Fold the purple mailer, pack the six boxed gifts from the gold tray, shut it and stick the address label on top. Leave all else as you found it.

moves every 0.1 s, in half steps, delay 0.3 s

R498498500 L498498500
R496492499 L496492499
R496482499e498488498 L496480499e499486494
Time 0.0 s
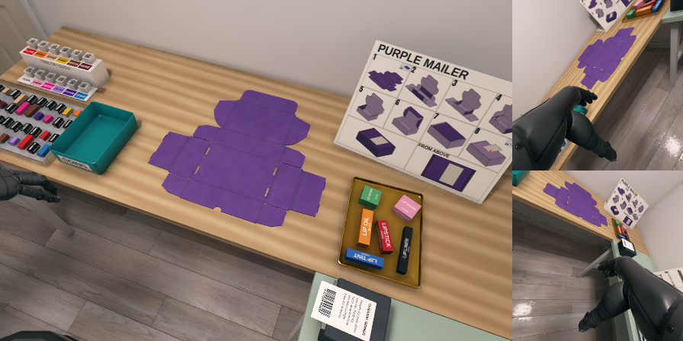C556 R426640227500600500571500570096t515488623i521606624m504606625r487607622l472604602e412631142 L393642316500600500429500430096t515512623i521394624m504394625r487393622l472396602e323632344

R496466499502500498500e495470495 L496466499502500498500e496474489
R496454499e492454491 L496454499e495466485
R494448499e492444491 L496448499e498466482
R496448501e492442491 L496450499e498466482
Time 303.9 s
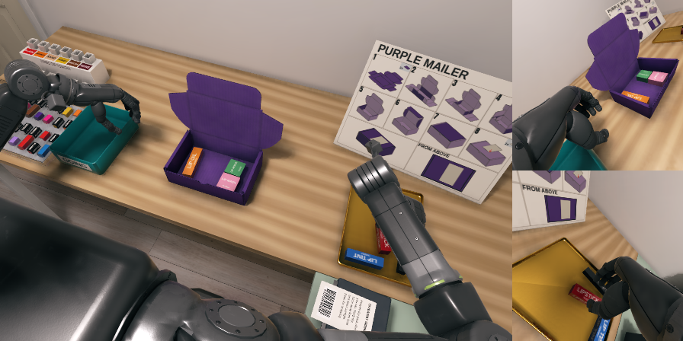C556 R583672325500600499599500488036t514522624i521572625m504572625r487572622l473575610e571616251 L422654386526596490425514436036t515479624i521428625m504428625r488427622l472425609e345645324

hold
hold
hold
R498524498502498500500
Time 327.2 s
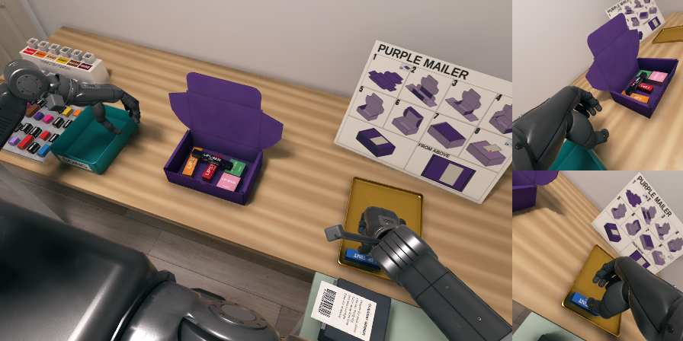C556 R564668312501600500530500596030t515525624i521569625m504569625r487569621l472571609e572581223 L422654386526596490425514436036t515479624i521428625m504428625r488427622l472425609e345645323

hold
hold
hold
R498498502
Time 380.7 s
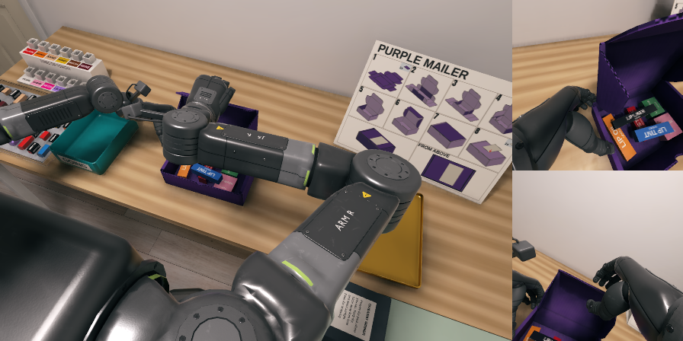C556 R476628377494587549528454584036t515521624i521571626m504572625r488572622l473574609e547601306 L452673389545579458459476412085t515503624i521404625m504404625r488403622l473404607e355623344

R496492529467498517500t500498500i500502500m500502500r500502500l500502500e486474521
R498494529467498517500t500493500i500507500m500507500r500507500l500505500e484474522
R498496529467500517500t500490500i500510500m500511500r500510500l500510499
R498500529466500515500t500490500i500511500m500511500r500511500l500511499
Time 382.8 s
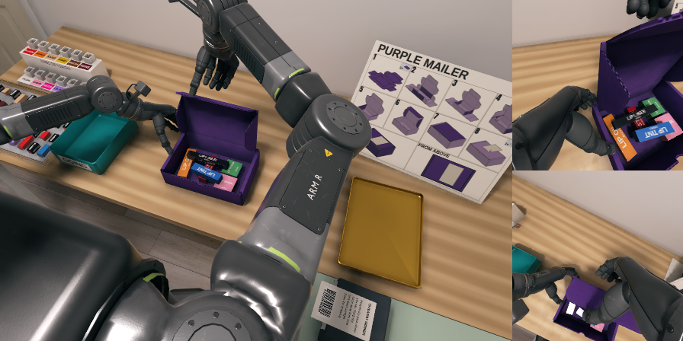C556 R472629394458586470528544585073t515503624i521590626m504590625r487591622l473591609e529591322 L452674390545579458459476412085t516504624i521404625m504404625r488403622l473404607e355623344

R513536516487500505500t500501500i500502500m500500499
R510532510489502504500t500508500i500497500m500497500r500495500l500496501
R505530497496502501500t500519499i500491500m500495500r500496500
R499526484505500497500t500524498i499489500m500494500
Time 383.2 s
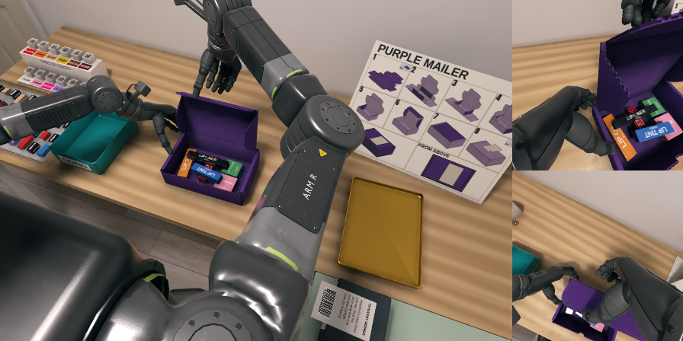C556 R473633396456583465527549583070t515505625i521590626m504590625r488590622l472591609e527592323 L452674389545579458459476412085t516503624i521404625m504404625r488403622l473404607e355624344

R497524478513500495500t501530496i499487499m500493499
R497522474519500494500t501522496e542518475
R489520459525500491500t501521496i500491500
R483524438530500488500t501522495i500490500m500496500 Lt489483500
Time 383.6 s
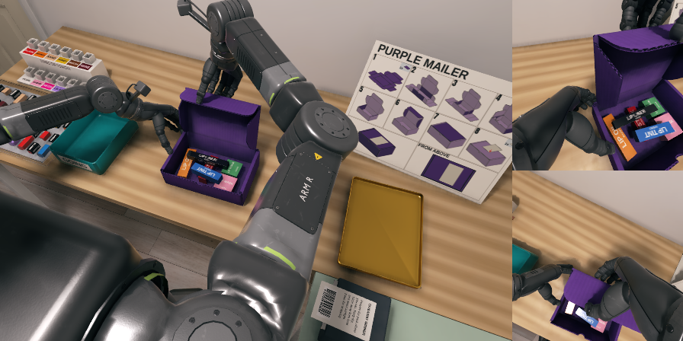C556 R473639394456583465528550582051t516518624i521582626m504584625r488586622l473587610e526594322 L452674389545579458459476412085t516503624i521404625m504404625r488403622l473404607e355624344

R479526431532500489500t502531490i500479496m500485498r500498500l500499500
R480528433532500489500i499477496m500484498r500492499l500493500
R483536440532500487500i499478496r500495500l500489500
R487542450530498488500t501529491i499483498m500489500r500496500 Lt488484500
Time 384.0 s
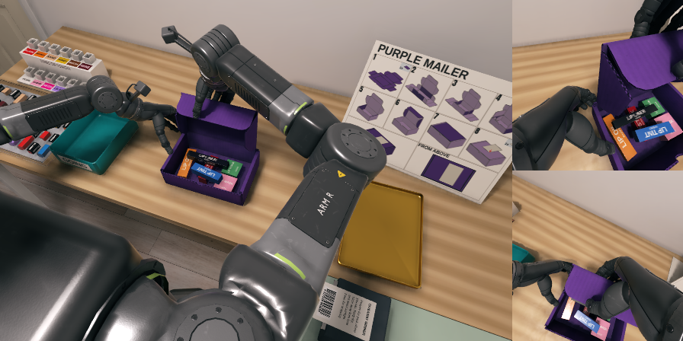C556 R471642386462591484531529591046t517522624i521582626m504584624r488586622l473587610e536599316 L452674389545579458459476412085t516503624i521404625m504404625r488403622l473404607e355624344

R489546455529498490500t501524493i499488499m499492501
R489548457525500491500t500519495i499491499r500497500l500501500e505538474
R494538471511500496500t500514497i499494500m499494500l499500500
Rt500510498i499496500m500495500r500498500l499500500 Lt489485500
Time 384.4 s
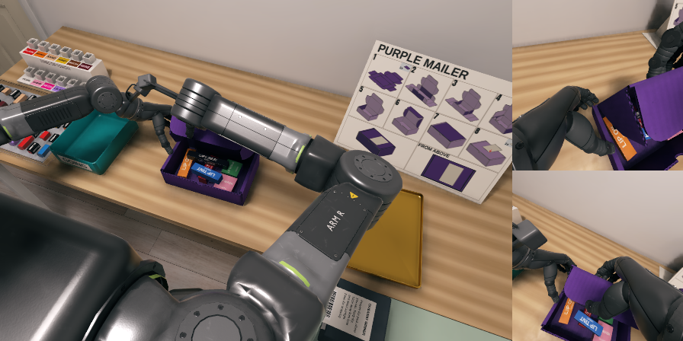C556 R468646377471595511531499595044t516519625i522577625m505579624r488581622l473578610e542605309 L452673389545579458459476412084t516503624i521404625m504404625r488403622l473404607e355624344

Rt500506499i500496500m500494500l500501500
Rt500504499i500498500m500495500r500499500l500501500 Lt489486500
Ri500499500m500496500
Rt499504499i500501500l500501500
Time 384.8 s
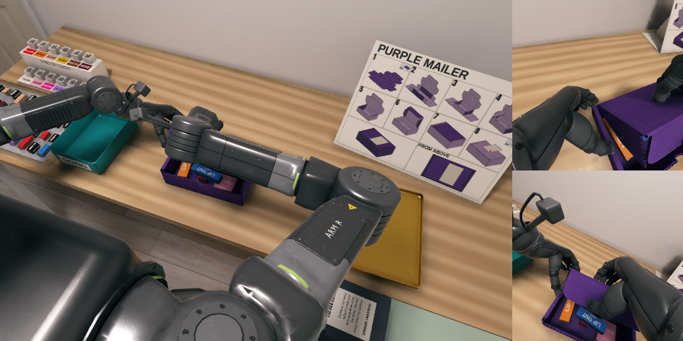C556 R466651372474594521531488594039t516522624i521575625m504577625r488579622l472578609e543610305 L452673389545579458459476412084t516503624i521404625m504404625r488403622l473404607e355624344

R504510499500502500500t499503500m500498500
R500522492505502497500t500501500i500499500m500499500
R496536482513500495500t500499500i500501500m500501500r500501500
R495544478519500494500m500502500r500503500l500501500
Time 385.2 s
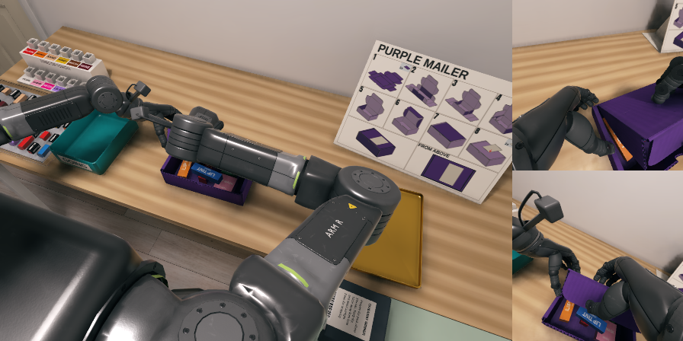C556 R466651372474595520531489594041t516520624i521575625m505576625r488578622l473580610e543610305 L452673389545579458459476412085t516503624i521404625m504404625r488403622l473404607e355624344

R495544478519500494500r500502500
R496540482519500494500t499502500i500502500m500501500r500502500l500502500
R497536484519500494500t499500500i500504500m500503500r500504500l500503500e492528483
R498534488517500494500t499498500i500506500m499503500r500506500l500504500
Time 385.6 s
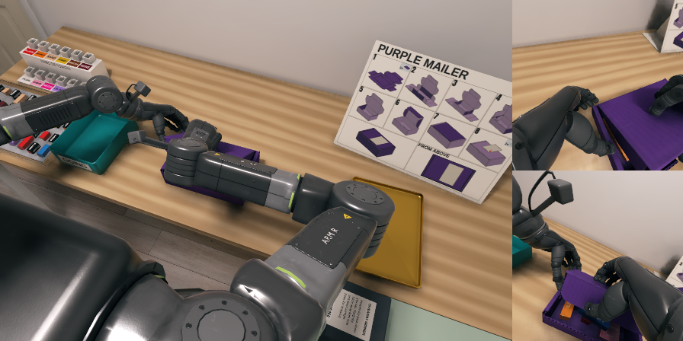C556 R465658369478593530530477593047t517515624i521575625m505579625r488580622l473580610e542615302 L452673389545579458459476412085t516503624i521404625m504404625r488403622l473404607e355624344

R498532492511500496500i500504500m499503500l500502500
R501522496506500499500t498500499
Rm499500501r500499500
Rt499506500i499498501r500495500l500497500
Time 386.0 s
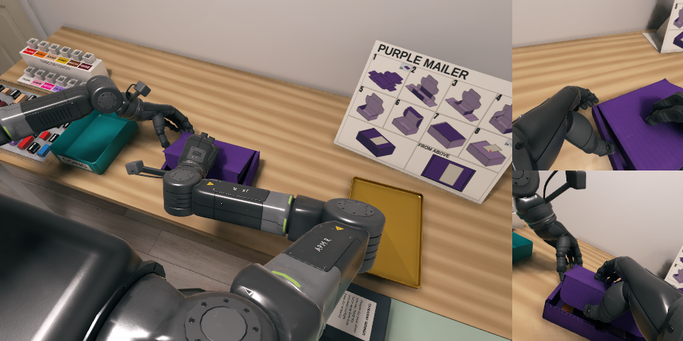C556 R464664366482589542529464589056t516511625i521580625m504583625r488585622l473584610e541622298 L452673389545579458459476412084t516503624i521404625m504404625r488403622l473404607e355624344

Rt499510500i499496500m500498500r500491500l500495500
R502504502498502500500t499508500i500497500r500494500l500497500
R499504494489504496500t500502500i501500500m500499500r500499500l500502500
R495504485478506492500t500499500i501502500m500501500r500501500l500504500 L498514500t489488501i500498500m500497500r500497500l500497498
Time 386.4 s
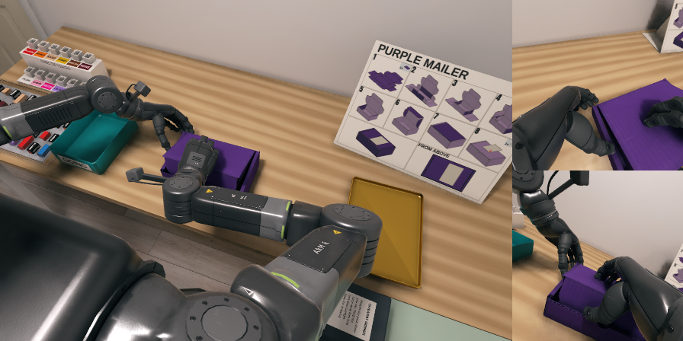C556 R464666365482588544528462588060t516508624i521580626m504586626r488585622l473582610e540624297 L452673389545579458459476412085t516503624i521404625m504404625r488403622l473404607e355624344

R492504481472506492500t500497500i500503500m500501500r500502500 L489504504t489492501i500495500m500494500r500494500l499494497
R490506482470506494500t500498500i500501500m500498500r499500500 L475494509t489489501i500498500m500498500r500498500l499497498
R493508485471504500500t500498500i500501500m500498500r500501500l500502500e488490519 L473474506t494498500i500495500m500495500r500495500l499494497
R496508489473500506500t500496500i500504500m499500500r500503500l500504500 L473452498t506511499
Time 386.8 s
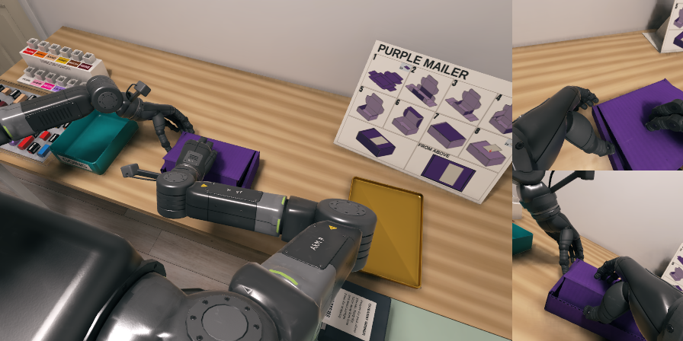C556 R464667364487593536530469590060t516510624i522581625m504588625r488587622l473584610e538623299 L452673390545579458459476412086t515503625i521402625m504402625r487402622l473404606e355624344

R500512490471500510500t500491500i500512500m500506500r500509500l500506499 L469438488t509514499
R500514492473500510500t500493500m500507500r500506500l500505499 L464426483t508512499
R501508496483500506500m500506500l500506498 L462420484
R502498498t499499500 L464424485l500498499
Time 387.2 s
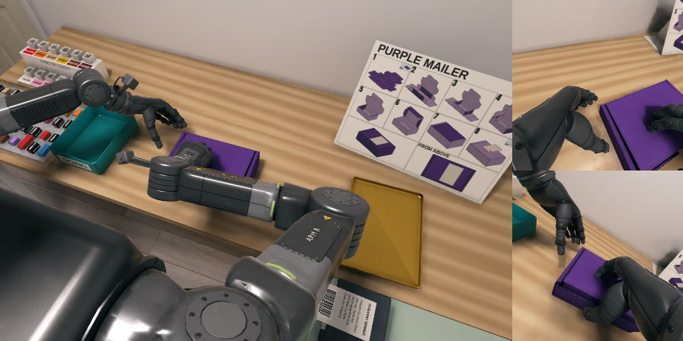C556 R462669361487598516531489594067t516506624i522584625m504591625r488589622l473588610e536622303 L446667390545580459459478411090t509501625i521396625m504397625r487396622l472400605e350621343

R502470500 L480452490t501501500
R502434500e508470517
R502412502m500498500e507460525
R502416500m500495500e505464523 L502500498
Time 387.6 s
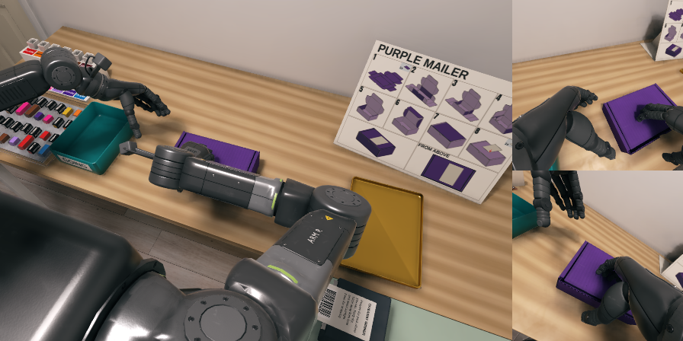C556 R462669359485599505531500595081t515500624i522593625m504598625r488594622l473594607e536621303 L438652387545580460460479411096t514510624i521396625m504396625r487396622l472398604e341613342

R500448498
R499478496
hold
hold
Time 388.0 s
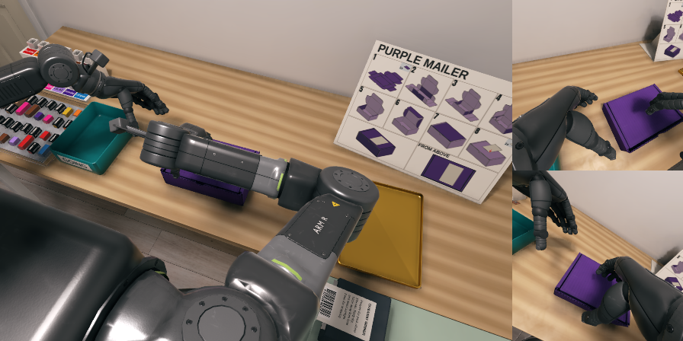C556 R462653360484599506532500595080t515500624i522594625m504595625r488594622l473594607e537614307 L438651387545580460459478411096t515510624i521396625m504396625r487396622l472397603e340612342

hold
hold
L502496498
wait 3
B496499495
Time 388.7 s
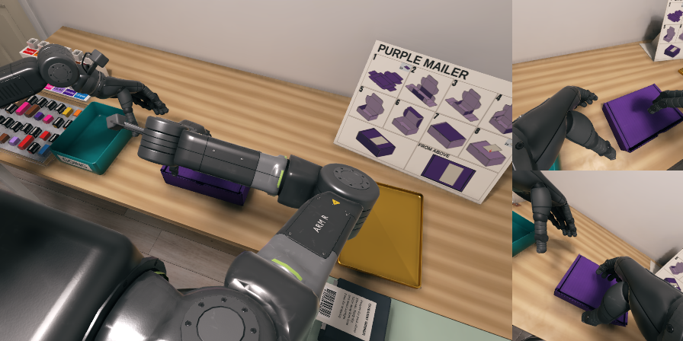C556 R462652360484599505532500595079t515500624i522594625m504594625r488594622l473594607e537613308 L437651387545580460459478411096t515510624i521396625m504396625r487396622l472397603e340612342

B484496481
R501496494 L503496493 B469494463
B458492450
B455491447
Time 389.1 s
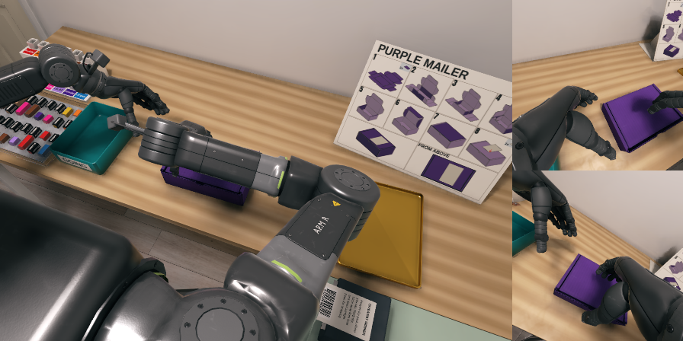C556 R463652359484599505533500595079t515500624i522594625m504594625r488594622l473594607e537613307 L439652387545579459458478412096t515510624i521396625m504396625r487396622l472397603e340612342

B461492454
B474495469
hold
hold
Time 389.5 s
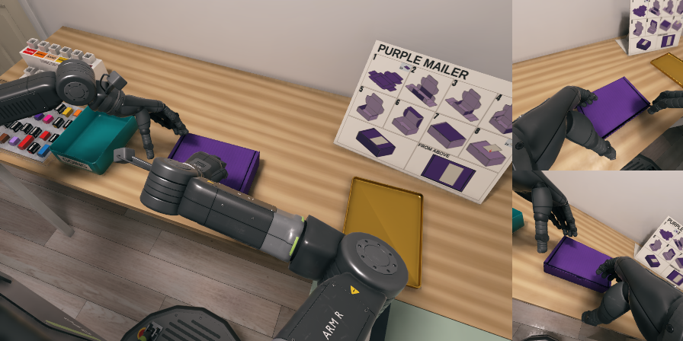C556 R473651335485599508546499589079t515500624i522594625m504594625r488594622l473594607e539613278 L453650366538580454446478419096t515510624i521396625m504396625r487396622l472397603e347611338

hold
hold
hold
hold
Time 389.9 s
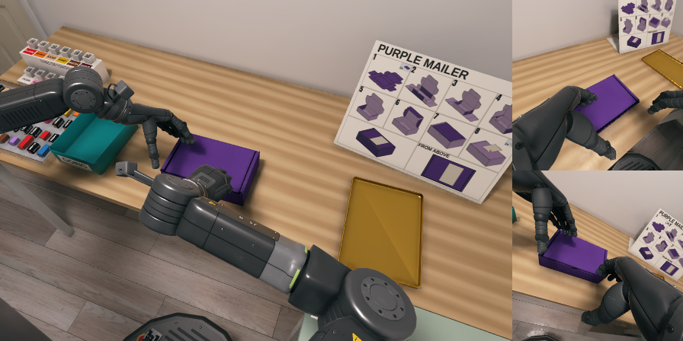C556 R475652332485599508549500587079t515500624i522594625m504594625r488594622l473594607e538613266 L456652363536580452443478421096t515510624i521396625m504396625r487396622l472397603e352612337

hold
hold
hold
hold
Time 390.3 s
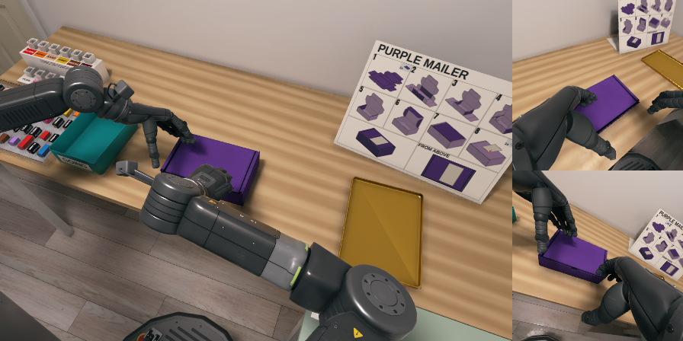C556 R475651331486599509549500587079t515500624i522594625m504594625r488594622l473594607e539613266 L456651362537580452443478421096t515510624i521396625m504396625r487396622l472397603e351612337

R543494479500502500500t500504500i499496500m500496500r500496500l500497501 L521492473499490513500t500496501i500505501m500504500r500503500l500503502
R585490458498506502500t500505500i499498500m500499500r500494500l500496502 L542486448497480523500t500492501i500507501m500507500r500507500l500506503
R606488449498506502500t501517501i499492501m500496500r500494500e572476415 L554480437496478528500t500495501m500510500r500510500l500507504
R604488452498506502500t500503500i500497500m500496500r500497500e565470413 L552482438496478529500t500494500i500506500m500506500r500506500l500504502
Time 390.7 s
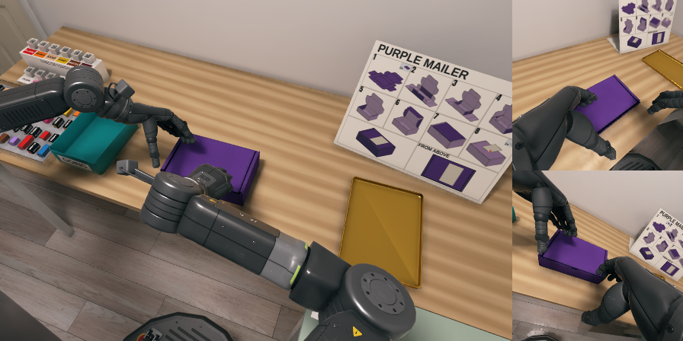C556 R475652331485599508549500587079t515500624i522593625m504593625r488594622l473594607e538613266 L456651363536580452444477420096t515510624i521396625m504396625r487396622l472397603e351612337

R601486454498506500500t500503500i500492500m500490500r500495500l500496500e557468410 L549484443496476529500t500492500i500509500m500505500r500508500l500506503
R599488455498506500500t500500499i500491499m500493500r500493500l499494500e549466404 L548484445496476529500i500510500m500507500r500506500l500505502
R599488455498506500500t500507500i500491500m500494500r500495500l499492500e543464401 L547484443496476529500i500510500m500512500r500511500l500510502
R599488455498506502500t500510500i500495500m500494500r500494500l499494499e534464399 L549484441496478529500t500497498i500509499m500512500r500511500l501505501
